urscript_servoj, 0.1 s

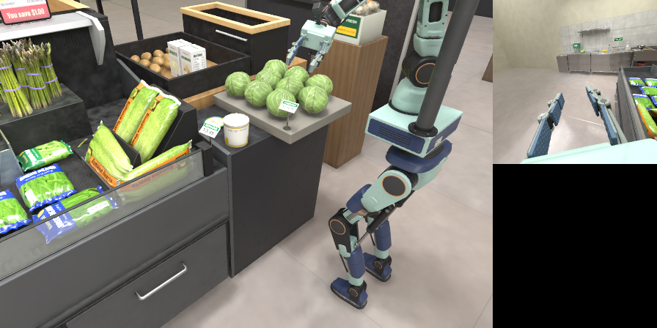R joints -43 3 -5 129 91 71 39, 188 458 1255, -38 90 -21, 90 41 17, 54. Torso joints 393. Camera -410 1216 1584, 60 -55 -58, -67 -74 0
servoj([-0.7536, 0.0569, -0.0950, 2.2591, 1.5943, 1.2419, 0.6805])
rq_move(155)
set_torso([0.393])

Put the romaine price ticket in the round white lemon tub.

servoj([-0.7240, 0.1908, -0.1140, 2.1029, 1.4808, 1.2253, 0.6114])
rq_move(198)
